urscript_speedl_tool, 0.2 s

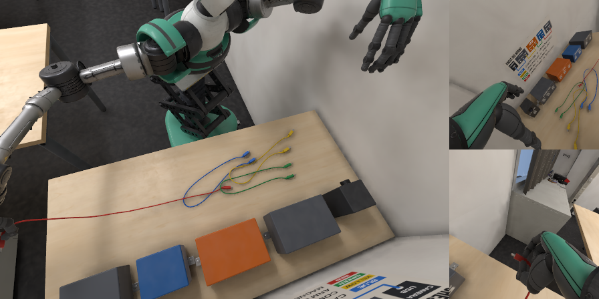R -519 585 21, 14 94 -31, -92 1 -38, 1, tips 19 34 107, 19 55 109, 7 45 63, -10 43 56, -22 42 51. L 329 296 409, -1 100 -8, 5 8 100, 96, tips 15 12 123, 21 -106 124, 4 -106 125, -13 -107 122, -28 -104 102. Base. Camera 1516, 5 90 44, 100 -6 0

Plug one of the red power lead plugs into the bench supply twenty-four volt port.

speedl(in_tool([-0.007, -0.073, 0.103, -0.03, 0.00, 0.08]), a=5) # right
rq_move(255) # right
set_thumb([0.000, 0.000, 0.000]) # right
set_index([0.000, 0.000, 0.000]) # right
set_middle([0.000, 0.000, 0.000]) # right
set_ring([0.000, 0.000, 0.000]) # right
set_little([0.000, 0.000, 0.000]) # right
speedl(in_tool([0.000, 0.000, 0.000, 0.00, 0.00, 0.00]), a=5) # left
rq_move(0) # left
set_thumb([0.000, 0.000, 0.000]) # left
set_index([0.000, 0.000, 0.000]) # left
set_middle([0.000, 0.000, 0.000]) # left
set_ring([0.000, 0.000, 0.000]) # left
set_little([0.000, 0.000, 0.000]) # left
set_base([0.000, 0.000, 0.00])
